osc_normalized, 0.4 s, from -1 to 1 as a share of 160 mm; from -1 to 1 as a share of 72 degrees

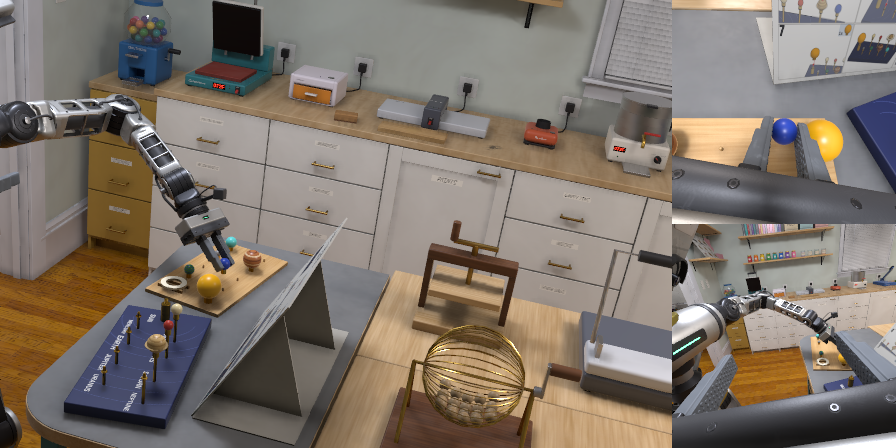R 372 -97 1257, -26 96 -7, 95 27 13, 110. L 499 424 964, 75 -6 -66, -9 -100 -1, 24. Camera 1536 -968 1826, -45 81 -39, 84 53 13

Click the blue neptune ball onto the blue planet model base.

[0.000, 0.000, 0.000, 0.000, 0.000, 0.000, -1.00, 0.100, -0.283, 0.479, 0.000, 0.000, -0.017, 0.72]
